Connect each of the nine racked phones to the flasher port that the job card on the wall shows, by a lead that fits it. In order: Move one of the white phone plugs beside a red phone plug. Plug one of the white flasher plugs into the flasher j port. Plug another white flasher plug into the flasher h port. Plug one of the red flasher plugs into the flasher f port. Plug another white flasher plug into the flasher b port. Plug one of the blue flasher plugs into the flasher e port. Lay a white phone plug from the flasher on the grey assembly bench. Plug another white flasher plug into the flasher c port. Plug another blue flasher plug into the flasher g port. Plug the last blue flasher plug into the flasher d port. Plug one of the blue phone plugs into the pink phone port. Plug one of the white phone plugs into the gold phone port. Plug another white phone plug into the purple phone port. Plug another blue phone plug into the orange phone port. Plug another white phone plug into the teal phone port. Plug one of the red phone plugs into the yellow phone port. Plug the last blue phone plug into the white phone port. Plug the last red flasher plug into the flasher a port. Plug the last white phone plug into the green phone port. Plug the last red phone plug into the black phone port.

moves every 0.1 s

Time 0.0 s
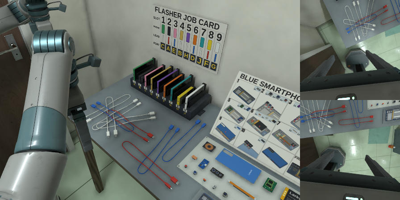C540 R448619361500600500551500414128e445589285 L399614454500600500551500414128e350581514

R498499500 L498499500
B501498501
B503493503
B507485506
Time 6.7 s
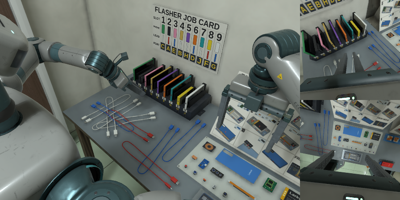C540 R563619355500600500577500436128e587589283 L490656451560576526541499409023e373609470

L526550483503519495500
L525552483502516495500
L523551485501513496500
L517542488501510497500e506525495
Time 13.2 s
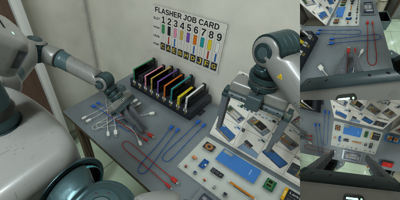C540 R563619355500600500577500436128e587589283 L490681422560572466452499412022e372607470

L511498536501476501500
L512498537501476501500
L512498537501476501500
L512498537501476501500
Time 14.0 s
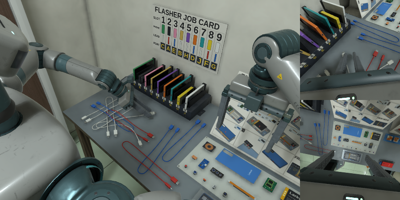C540 R563619355500600500577500436128e587589283 L498681447567574503505499400024e372614469

L508498526500482500500
L505498518501487500500
L502499509501493500500
L501499504
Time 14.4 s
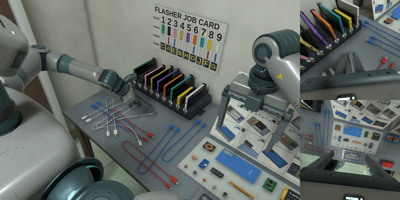C540 R563619355500600500577500436128e587589283 L500680453566574512519500402024e375617469

hold
hold
L499499500
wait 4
L500506498
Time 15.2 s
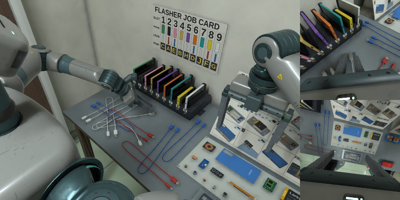C540 R563619355500600500577500436128e587589283 L500680453566574513520500402024e375617469

L500513497500499500500
L500516497
L500514498
hold
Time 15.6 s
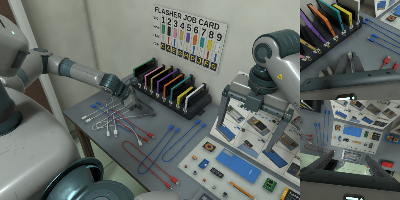C540 R563619355500600500577500436128e587589283 L500685452566574513520500402024e375620468

L499504499
hold
L499499500500500500476
hold
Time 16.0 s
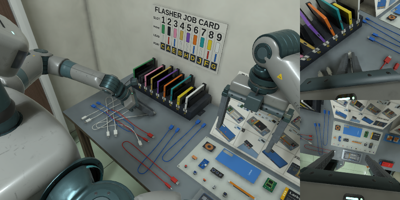C540 R563619355500600500577500436128e587589283 L500686452565574513520500402015e375621468

hold
hold
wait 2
L503491498501497500500
L508483495500494500500e516496502
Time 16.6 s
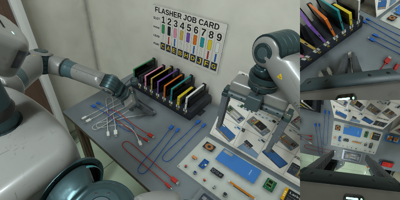C540 R563619355500600500577500436128e587589283 L500686453565574514521500402015e376621468

L520476489500487500500e536500502
L531476484500482500500e555506500
L542482479500477500500e574515495
L547489478501475500500e586518488
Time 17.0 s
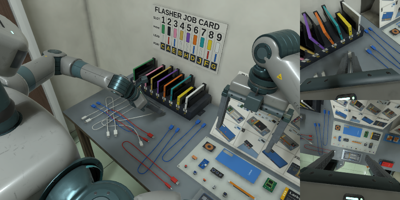C540 R563619355500600500577500436128e587589283 L511678447561575527542499409015e391622468

L550495476501475500500
L550500476501475500500
L545505479500478500500
L538510484500481500500
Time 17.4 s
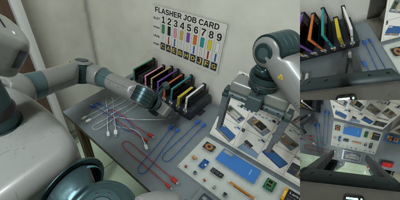C540 R563620355500600500577500436128e587589283 L528679440550575543565500424015e421629460

L525513492501487499500
L514514499501492499500e523510485
L505510502
L502505502
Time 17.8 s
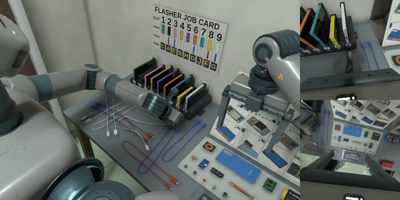C540 R563619355500600500577500436128e587589283 L533683439546574548572500431015e431633454

L500502501
hold
hold
hold
hold
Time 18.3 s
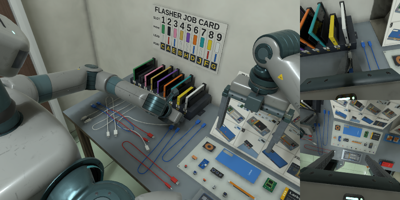C540 R563619355500600500577500436128e587589283 L534684439546574548572500431015e432633454

hold
hold
hold
L499499500500499500500
hold
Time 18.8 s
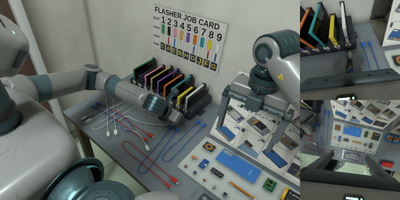C540 R563619355500600500577500436128e587589283 L534684440546574548572500431015e432633454

hold
hold
hold
L500499501
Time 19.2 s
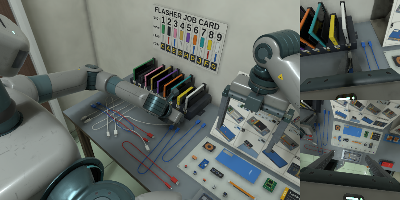C540 R563619355500600500577500436128e587589283 L534684440546574548573500431015e432633454

L501499502
L503499505
L505498506500500499500
L506498508
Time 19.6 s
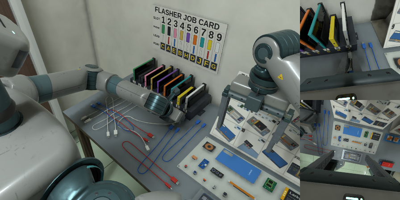C540 R563619355500600500577500436128e587589283 L535684441546574548573500431015e432633454

L507499508
L507499508
L507499508
L507499508
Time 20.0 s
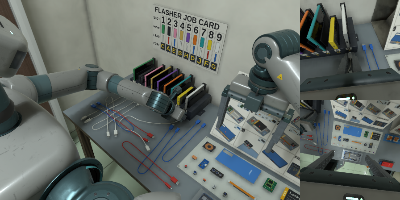C540 R563619355500600500577500436128e587589283 L537684443546575548573500431015e433633454

L506499508
L504499506
hold
L502499504
L500499502
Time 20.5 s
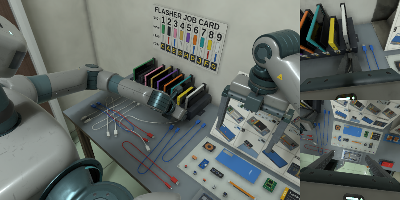C540 R563619355500600500577500436128e587589283 L537684443545575548573500431015e433633454

L498499500
L497499498
hold
L497498498
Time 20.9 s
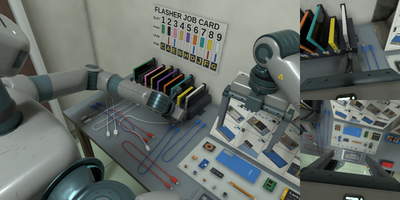C540 R563620355500600500577500436128e587589283 L537684443546574549573500431015e432633454

hold
hold
L497498498500500500514
L497498498500500500509
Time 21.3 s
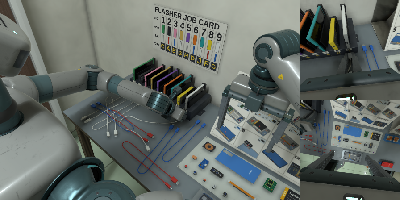C540 R563620355500600500577500436128e587589283 L537684443546574549573500431028e432633454

hold
hold
L499499500
L496493497e501494502
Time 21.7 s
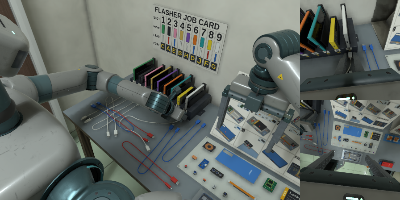C540 R563619355500600500577500436128e587589283 L536683443546574549573500431024e432633454

L492487496
L481482500500501500500
L470483507
L458489519
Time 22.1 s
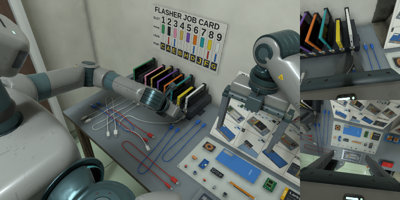C540 R563620355500600500577500436128e587589283 L532679443547574548572500431024e429631457

L449495529500501500500e447492523
L444500536e437492523
L442501538500501501500e433490521
L441502538500501501500e429491517
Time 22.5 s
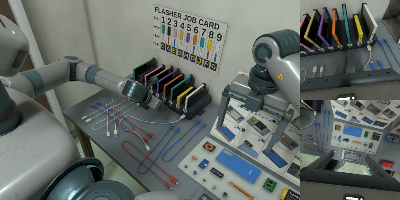C540 R563619355500600500577500436128e587589283 L512678455547574548571500430024e409628464

L442502537e428491513
L442502538500501500500e426489509
L442502538500501500500e426487505
L443502537500501500500e429486501
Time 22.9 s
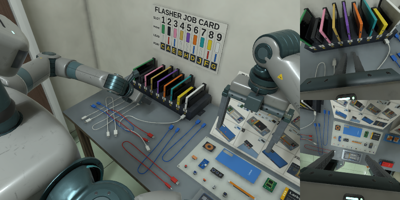C540 R563619355500600500577500436128e587589282 L495679466548574547570500429024e384624467

L447502534500501500500e436486497
L459501527
L472500518500501500500
L484500509
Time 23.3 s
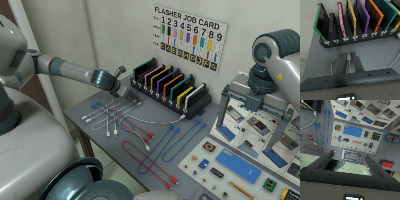C540 R563619355500600500577500436128e587589283 L479680477548574546569500428024e365620466

hold
L497499501
L499499500
L499499500
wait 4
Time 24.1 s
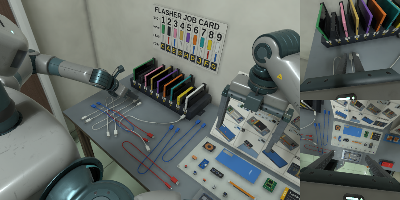C540 R563619355500600500577500436128e587589283 L478680477548574546569500428024e363620466

L500504500
L501508500500499500500
L501513500
L501514500
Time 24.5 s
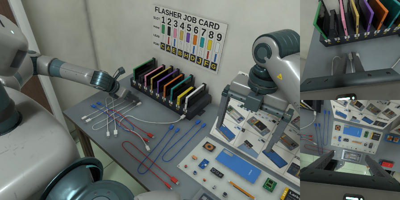C540 R563619355500600500577500436128e587589283 L478683477548574547570500428024e364621466

L500512500500499500500
L500508499
L499504499
hold
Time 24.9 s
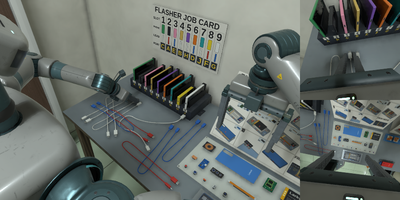C540 R563619355500600500577500436128e587589283 L478686478547575547570500429024e364623465

hold
L500499499500500500476
hold
hold
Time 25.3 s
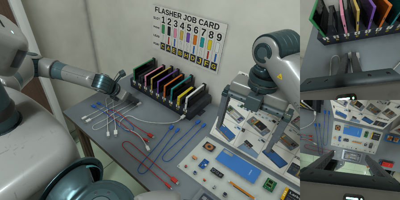C540 R563619355500600500577500436128e587589283 L478686478547575547570500429015e364623465

hold
L499499500
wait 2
L501490497
L505480493
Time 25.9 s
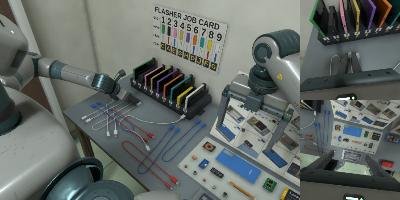C540 R563619355500600500577500436128e587589283 L478686478547575547570500429015e364623465

L515467484e521489507
L524460474e534489509
L532460467e547490509
L536465462500499500500e556494507
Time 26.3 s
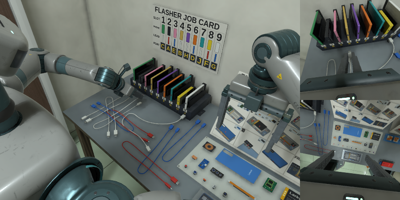C540 R563619355500600500577500436128e587589283 L485674471548574547570500429015e373620468

L539475458e564499503
L541483456e567504499
L543491453500499500500e572507494
L545496452e572509490
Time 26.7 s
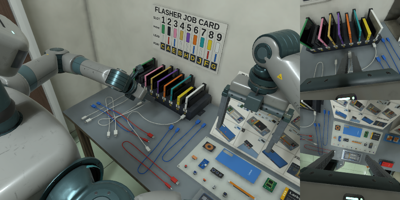C540 R563619355500600500577500436128e587589283 L501667454547575547571500430015e395620468

L545500454e571511485
L544504459e564512482
L541513474e550514482
L538523490500499499500e535515484
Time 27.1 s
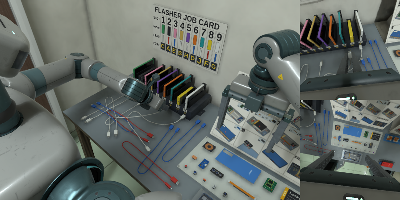C540 R563619355500600500577500436128e587589283 L517670442546575548572500430015e417624463

L531533506
L524536514
L515531514
L509522510
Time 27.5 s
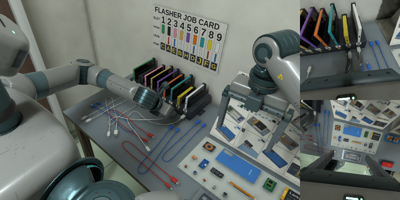C540 R563620355500600500577500436128e587589283 L525681446546575548572500431015e422630460

L504512506
hold
L499502501
hold
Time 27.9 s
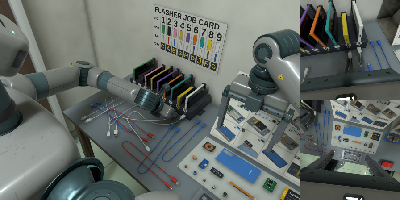C540 R563619355500600500577500436128e587589282 L526684447546574548572500431015e422632459

hold
hold
L499499500
hold
hold
L499499500
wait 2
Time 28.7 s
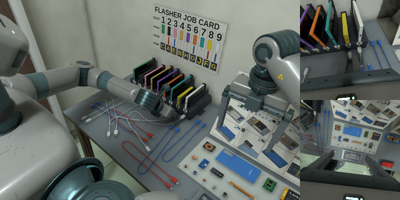C540 R563619355500600500577500436128e587589283 L526684447546574548572500431015e422632459

L500499501
L501499503
L503499505500499500500
L505499507
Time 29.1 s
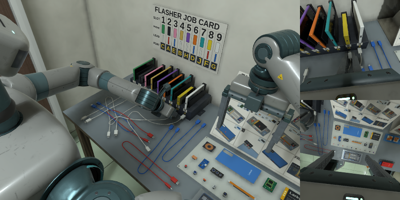C540 R563619355500600500577500436128e587589283 L527684448546575548572500431015e422632459

L506499508
L507499509e504494501
L507499508e504495501
L507499509
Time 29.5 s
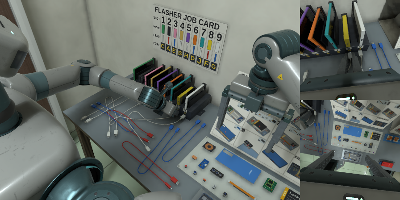C540 R563619355500600500577500436128e587589283 L528684450545575548573500431015e423630459

L507499509
L506499508
L505499506
hold
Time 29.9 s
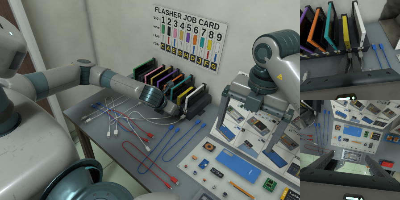C540 R563619355500600500577500436128e587589283 L529684451545576547573500431015e424630459

L503499505
L501499503
L499499501
L497499499
